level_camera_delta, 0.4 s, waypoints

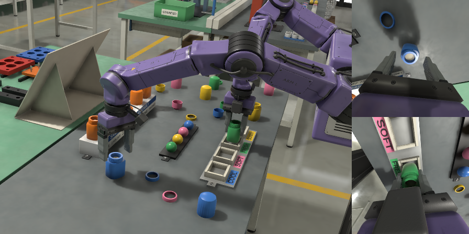R 253 614 1251, 0 100 0, -94 0 34, 41. L -116 603 1027, 0 100 0, -73 0 -68, 74. Base. Camera 682, 4 42 90, 100 -9 0

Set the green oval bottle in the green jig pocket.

R500521501500500500494 L500542502501500500500 B500500500
